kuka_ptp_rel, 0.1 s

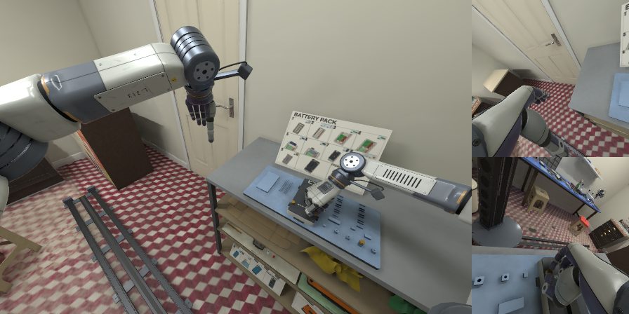R joints 67 82 -81 97 123 -74 -89, 414 -387 40, -1 0 -100, -9 100 1, 2, tips 19 35 106, 18 59 108, 7 45 62, -10 42 56, -22 42 51. L joints 112 11 -83 81 -105 92 -110, 588 -39 342, 0 0 -100, -100 0 0, 96, tips 15 12 123, 21 -106 124, 4 -106 125, -13 -107 122, -28 -104 102. Torso joints 678. Base. Camera 134 -20 556, 79 -18 -58, -23 -97 0

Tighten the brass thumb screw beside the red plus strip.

R: PTP_REL {A1 -0.67, A2 1.77, A3 0.07, A4 1.68, A5 -0.21, A6 4.10, A7 4.51}
R: GRIP(0.3)
L: PTP_REL {A1 0.01, A2 0.04, A3 0.01, A4 0.06, A5 0.01, A6 0.01, A7 0.02}
